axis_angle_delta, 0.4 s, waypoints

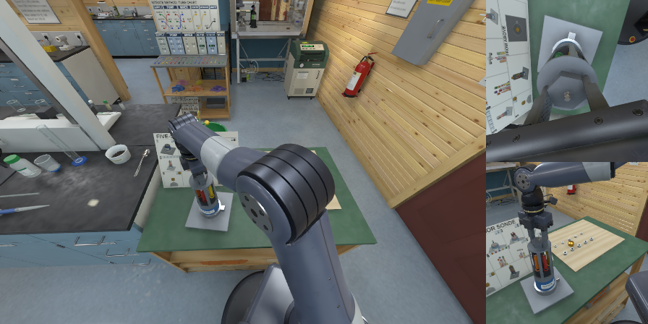R 224 526 280, 0 0 -100, -53 -85 0, 46. Base. Head 33 49. Camera 6 198 774, 56 36 -75, 54 -84 0

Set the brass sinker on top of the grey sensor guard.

position: -0.2 0.0 0.0; rotation: -0.11 0.01 -0.99 0.5; gripper: 6.0
base: 0.0 0.0 0.0
head: -0.1 0.0
